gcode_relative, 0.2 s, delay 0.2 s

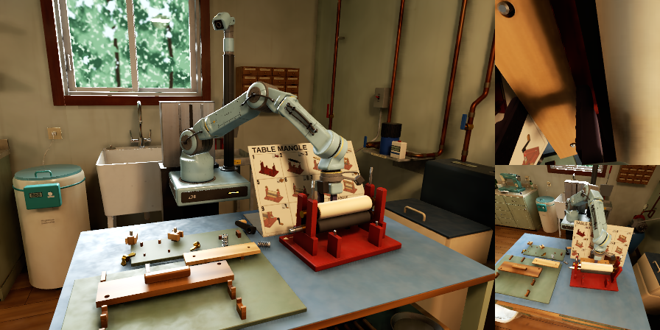R 675 292 98, 17 1 -99, 98 7 17, 47. Base. Camera 1431 -261 454, -91 33 -23, 34 94 1

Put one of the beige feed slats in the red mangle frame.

G91 G1 X0.0 Y0.0 Z0.0 A0.0 B0.0 C0.0 S62.5
